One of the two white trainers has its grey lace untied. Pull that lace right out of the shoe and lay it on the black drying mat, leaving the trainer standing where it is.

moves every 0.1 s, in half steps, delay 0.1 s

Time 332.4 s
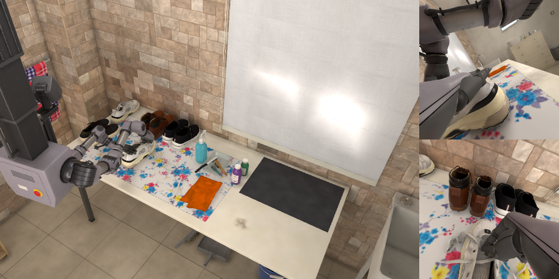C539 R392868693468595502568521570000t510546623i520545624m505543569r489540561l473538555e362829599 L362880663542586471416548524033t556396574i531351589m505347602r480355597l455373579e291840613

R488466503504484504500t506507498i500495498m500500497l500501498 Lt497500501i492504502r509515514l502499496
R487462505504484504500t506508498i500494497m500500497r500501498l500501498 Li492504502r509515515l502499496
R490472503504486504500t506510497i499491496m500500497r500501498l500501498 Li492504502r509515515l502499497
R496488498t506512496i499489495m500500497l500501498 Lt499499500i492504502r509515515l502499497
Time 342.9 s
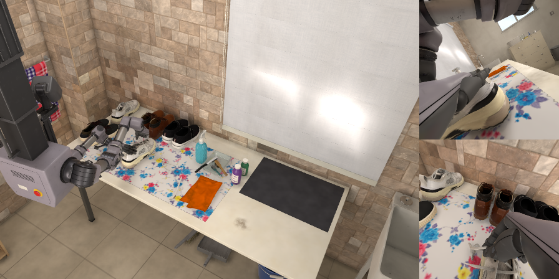C539 R380860700460592501548520585000t513541625i520548625m505543565r488541557l473538553e361824602 L362880663542586471416549524032t556396574i531351589m505347602r480355597l455373579e291840613

Ri499491496r500501499l500501499 Li492503501r509516515l502499496
Ri499490496m500501499l500501499 Lt495499500i492503501r509516515l502499496
Rt503512496l500501499 Li492503501r509516515l502499496
Rt503513496 Li492503501r509516515l502499496
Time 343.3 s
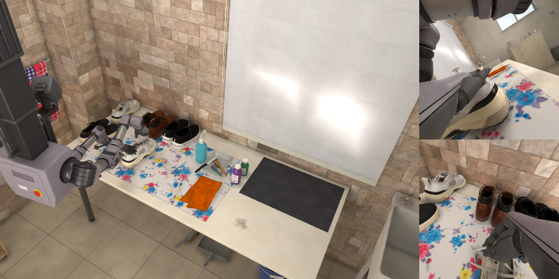C539 R379860700460592501548520586000t513542625i520548625m505545564r488543556l472540552e361824602 L362880663542586471416549524032t556396574i531351590m505347602r480355598l455373579e291840613

Ri499489495m500500499 Li492503501r509516514l502499496
Rt504513496 Lt494498500i492503501r509516514l502499496
Ri499489495 Lt495498500i492503501r509516514l502499496
Rt504513496 Li492503501r509516515l502499497
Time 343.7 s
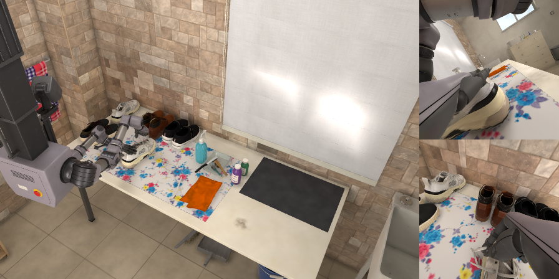C539 R379860700460592501548520586000t512543625i520547625m505545563r488543556l472540551e361824602 L362880663542586471416549524033t555397574i531351590m505347602r480355597l455373578e291840613

R498502496i499488495 Lt494498500i492503501r509516515l502499497
R498498496t504514495 Lt495498500i492503501r509516515l502499497
R496476498502498500500i499487494 Li492503501r509516515l502499496
R494454499504496500500t505515495i499487494 Li492503501r509516515l502499496
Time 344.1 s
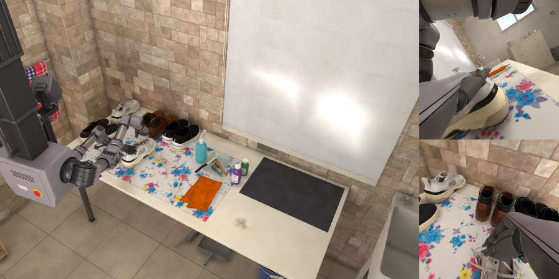C539 R379859700460592501548520586000t512543625i520547625m505545562r488543556l472540551e361824602 L362880663542586471416549524032t556396574i531351589m505347602r480355597l455373579e291840613

R492440501506494501500t505515495i499487494 Lt495499500i492503501r509516515l502499496
R492440501506494499500i499487494 Li492503501r509516515l502499497
R494440501504494498500i499486494 Li492503501r509516515l502499497
R494444499504494498500t505515494 Lt498499500i492503501r509516515l502499497
